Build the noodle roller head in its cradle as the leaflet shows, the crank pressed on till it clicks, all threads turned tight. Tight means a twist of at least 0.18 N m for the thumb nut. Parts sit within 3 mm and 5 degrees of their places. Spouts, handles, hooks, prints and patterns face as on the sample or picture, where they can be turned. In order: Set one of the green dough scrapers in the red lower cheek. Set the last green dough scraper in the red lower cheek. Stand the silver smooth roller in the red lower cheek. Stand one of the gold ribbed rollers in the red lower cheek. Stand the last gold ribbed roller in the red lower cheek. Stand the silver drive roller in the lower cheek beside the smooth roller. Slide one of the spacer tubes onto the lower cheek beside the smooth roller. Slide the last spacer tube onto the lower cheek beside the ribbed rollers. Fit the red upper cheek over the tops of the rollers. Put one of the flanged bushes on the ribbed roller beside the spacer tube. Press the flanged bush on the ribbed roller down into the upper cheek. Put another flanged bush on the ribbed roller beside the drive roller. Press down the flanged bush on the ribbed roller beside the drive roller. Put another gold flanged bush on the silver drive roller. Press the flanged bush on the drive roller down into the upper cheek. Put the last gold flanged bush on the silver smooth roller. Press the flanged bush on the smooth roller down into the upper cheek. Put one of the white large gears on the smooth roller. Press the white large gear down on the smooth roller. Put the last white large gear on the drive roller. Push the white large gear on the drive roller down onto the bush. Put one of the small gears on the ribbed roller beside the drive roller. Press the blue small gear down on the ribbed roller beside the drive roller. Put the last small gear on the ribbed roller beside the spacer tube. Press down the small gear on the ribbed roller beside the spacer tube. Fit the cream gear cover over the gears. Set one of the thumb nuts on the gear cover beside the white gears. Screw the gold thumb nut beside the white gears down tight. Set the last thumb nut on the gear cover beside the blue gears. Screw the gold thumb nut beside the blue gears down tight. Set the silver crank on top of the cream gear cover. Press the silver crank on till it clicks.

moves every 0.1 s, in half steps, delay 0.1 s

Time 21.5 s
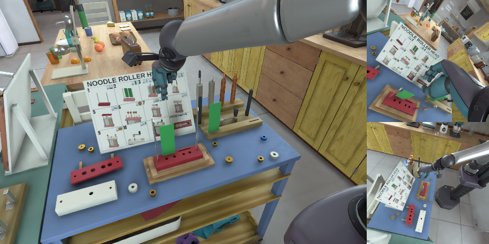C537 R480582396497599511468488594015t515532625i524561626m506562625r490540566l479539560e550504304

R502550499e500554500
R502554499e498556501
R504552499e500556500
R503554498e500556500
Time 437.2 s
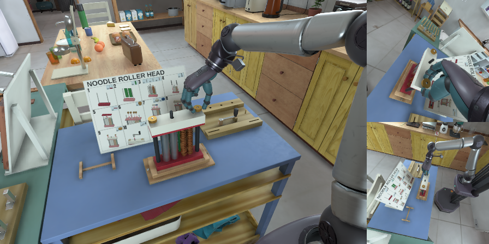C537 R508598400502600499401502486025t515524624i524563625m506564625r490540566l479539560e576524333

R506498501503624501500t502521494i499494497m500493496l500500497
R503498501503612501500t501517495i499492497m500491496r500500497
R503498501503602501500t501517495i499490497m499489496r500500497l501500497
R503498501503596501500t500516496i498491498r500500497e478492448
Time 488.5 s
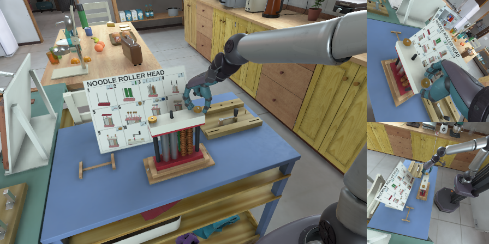C537 R508599400501600500417501555037t515521624i524573626m506573625r490540566l478540559e577519317

Ri500498500m500498500
Rt500511500i500487500m500488500
R503500501m500488500
Rt500510500i500493499m500494499
R503500498t501507498i499494498m500496498
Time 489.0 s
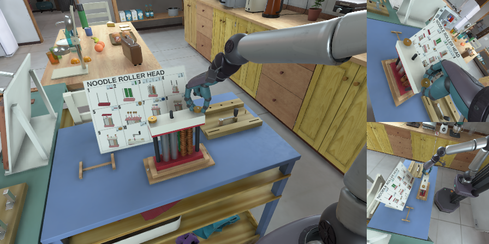C537 R508599400501600500417501555023t515527625i524564626m506565626r490540566l478540559e577519317

Rt502524491i498487495m499489494r500501498l500500498
Rt504536483i497480492m499482491r500500497
R503498498500510500500t505539481i496478491m499480490r500500497l501500497
R502498499501524502500t505539481i496477491m499479490r500500497
R502498499500536500500r500500497l501501498
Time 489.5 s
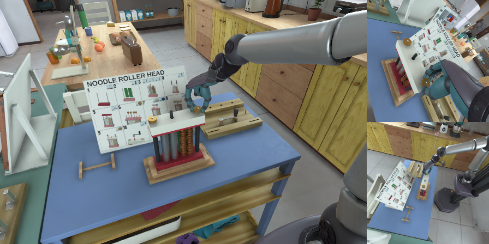C537 R508599400501600500417501556019t514530624i524563625m506564625r490540563l479540557e577519316

R502498499500544500500i497478491r500500497l501501498
R504498499500546500500t507536483i496480492m500481491r500500497l500500498
R506498501502548499500t506533486i496483494m500482492l500500498
R504498499502548499500t506530488i496485495m499483493r500501497l500500498
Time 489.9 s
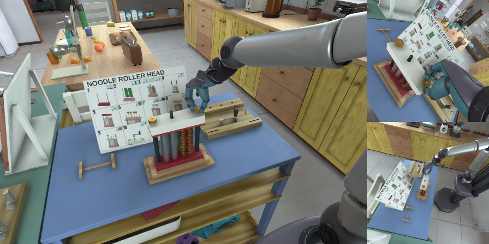C537 R508599400501600499432501573018t513530624i525561625m507564625r490540560l479540554e575518313

R504498499502548499500t507528489i496486495l500501498
R507500500500548500500t508526490i497487495m498485494
R507500500500548500500t508524492i497489496r499501499l500501499
R507500500500542500500t507522492
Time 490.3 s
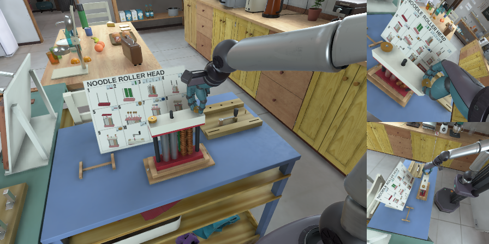C537 R507599400501600500454501589018t513530624i524561625m507565626r490541557l478541552e574518310

R507500500502532499500t507522492r499502499
R508500502501524497500i498489496
R509500499499518498500t508525491i498488496
R509500499499518498500t508528489i498487495m499483493
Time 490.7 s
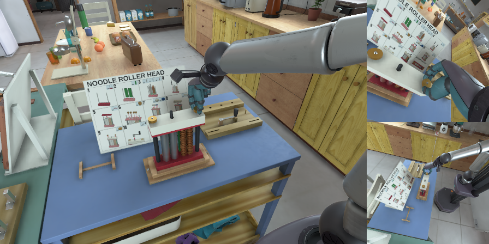C537 R507599400500600500472500596019t513529624i524561625m507565626r490543556l478542551e572518310

R509498499500518500500m499482492
R509500499499518498500i497487495m498482492
R509500499499518498500t509528489
R509500499499518498500
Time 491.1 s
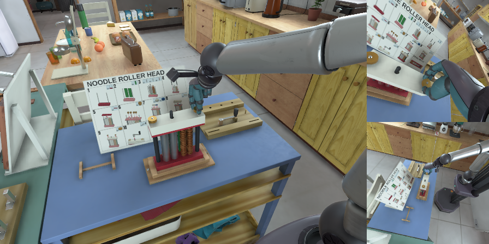C537 R507599400500600500481500598018t513530624i525560625m507565626r490543556l478542551e571518311

R510498501500518500500
R510498501500518500500
R510498501500518500500
R503498498500498500500
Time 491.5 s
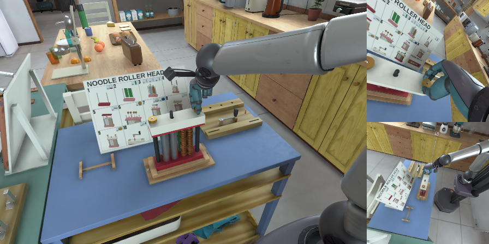C537 R507599400500600500489500599018t514530624i524560625m506565626r490543556l478542551e571518311

R503498498500494500500
hold
hold
hold
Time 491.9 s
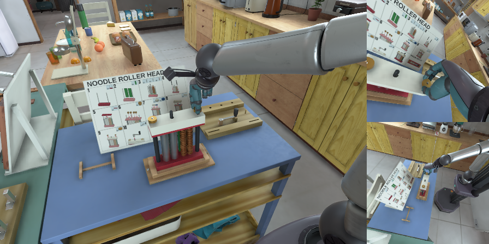C537 R507599400500600500489500599018t514530624i524560625m506565626r490543556l478542551e571518311

R504498499500512500500
R504498499500524500500
R504498499500532500500
R506498498499534498500t509529488
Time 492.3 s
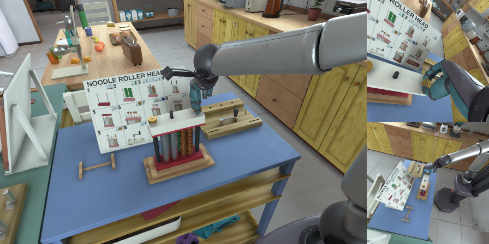C537 R507599400500600501496499600018t514530624i524560625m506565626r490543556l478542551e570518312

R506498498499528498500
R503498498500490500500
hold
hold
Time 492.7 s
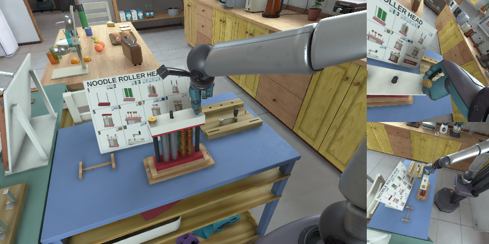C537 R507599400500600501502499600018t514530624i524559625m506565626r490543556l478542551e568518313

hold
hold
Rt504515496i499494498m500491497
R503494498t499500500i501500500m500499500
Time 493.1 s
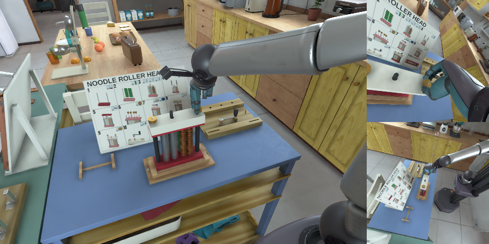C537 R507599400500600501498499600018t515530624i524560625m506565626r490543556l478542551e569518312

R503488498t500498500i500502500m500502500
R503480498t501496500i500504500m500504500
R503476498t501493500i500511500m500508499r500499502l500499501
R502478499i500511500m500506499r501497503l500499503
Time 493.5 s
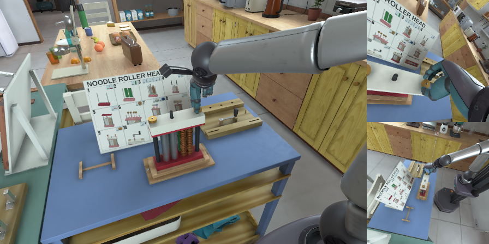C537 R507597400500600501498499600025t515526624i524563625m506569626r490543556l478542551e570518312

R502486499i499507500m500502500r500498506l500499503
Rt500499500r500499504l501498504
Rl501499505
Rr500500502
